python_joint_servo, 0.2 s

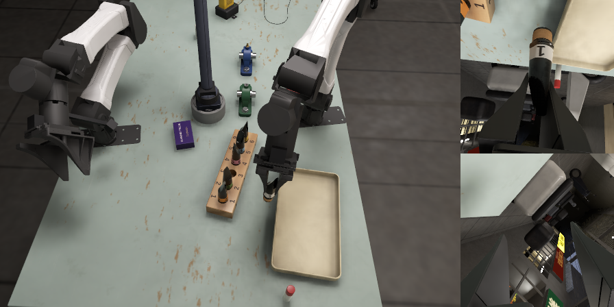R joints -26 -68 155 32 66 26, 271 -307 137, 90 1 -43, 26 79 56, 75. L joints 36 -8 119 32 99 12, 352 108 118, 58 -23 -78, 36 93 -1, 19. Camera 722 -33 771, -59 8 -81, 13 99 1
right.servo_j([-0.451, -1.189, 2.703, 0.550, 1.160, 0.456])
right.gripper.move(0.075)
left.servo_j([0.633, -0.141, 2.069, 0.554, 1.732, 0.215])
left.gripper.move(0.019)

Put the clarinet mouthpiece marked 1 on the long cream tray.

left.servo_j([0.474, -0.079, 2.021, 0.516, 1.632, 0.095])
left.gripper.move(0.018)
